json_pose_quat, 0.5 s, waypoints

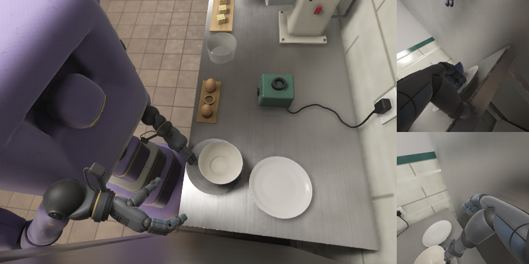R 413 -114 1184, 48 65 -59, 83 -56 5, 83, tips 17 -11 104, 26 92 107, 7 92 107. L 349 55 917, 54 -20 -82, -77 28 -58, 51, tips 17 -7 105, 26 -73 106, 7 -73 106. Camera 539 -118 1681, -22 34 -92, 93 36 -10
{"right": {"position": [0.413, -0.114, 1.184], "rotation": [0.191, -0.784, -0.427, -0.408], "gripper": 0.083, "thumb": [0.017, -0.011, 0.104], "index": [0.026, 0.092, 0.107], "middle": [0.007, 0.092, 0.107]}, "left": {"position": [0.349, 0.055, 0.917], "rotation": [0.171, -0.546, 0.781, -0.249], "gripper": 0.051, "thumb": [0.017, -0.007, 0.105], "index": [0.026, -0.073, 0.106], "middle": [0.007, -0.073, 0.106]}}

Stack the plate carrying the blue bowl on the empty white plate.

{"right": {"position": [0.412, -0.114, 1.184]}, "left": {"position": [0.339, 0.053, 0.905], "rotation": [0.171, -0.547, 0.781, -0.249]}}
